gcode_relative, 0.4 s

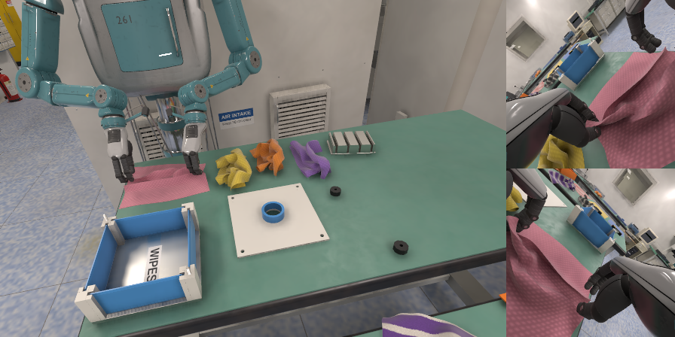R 375 -102 44, 1 -1 -100, 100 -2 1, 27, tips 15 26 124, 21 68 125, 4 67 125. L 389 90 30, 1 1 -100, -99 16 -1, 0, tips 16 -39 123, 21 -54 125, 4 -54 124. Base. Camera 1102 175 503, -81 10 -57, 18 98 -8

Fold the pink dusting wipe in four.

T1 G91 G1 X0.0 Y0.0 Z0.0 A0.0 B0.0 C0.0 S26.1
T2 G91 G1 X1.6 Y16.7 Z11.7
